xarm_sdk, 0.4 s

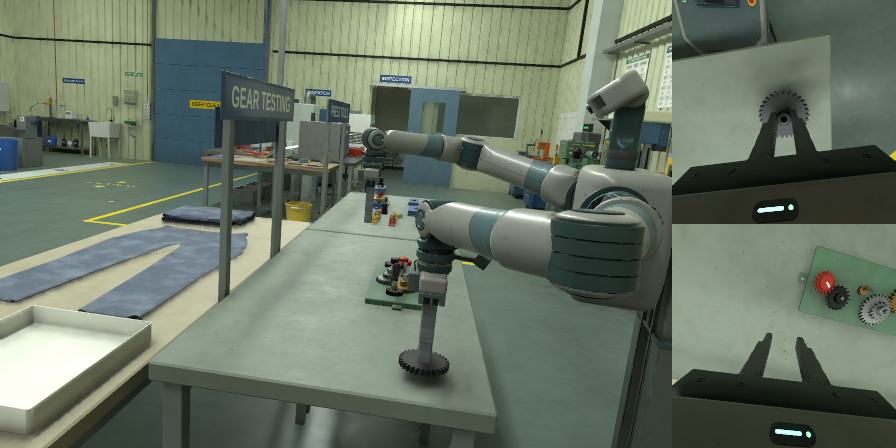R 717 -322 157, 0 0 -100, -25 97 0, 44. L 398 399 47, 0 0 -100, -15 99 0, 25. Base. Camera 285 1348 471, 30 -93 -20, -94 -32 7
right.set_servo_cartesian([716.8, -321.9, 156.9, -179.9, -0.2, -165.4])
right.set_gripper_position(295)
left.set_servo_cartesian([398.1, 399.1, 47.4, -179.8, 0.1, -171.2])
left.set_gripper_position(164)
base.move(0.0, 0.0, 0.0)

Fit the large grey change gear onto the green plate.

right.set_servo_cartesian([717.0, -323.0, 156.3, -180.0, 0.0, -165.5])
left.set_servo_cartesian([421.1, 315.5, 106.5, -179.8, 0.1, -171.7])
left.set_gripper_position(0)
base.move(-0.1, 0.2, 0.0)
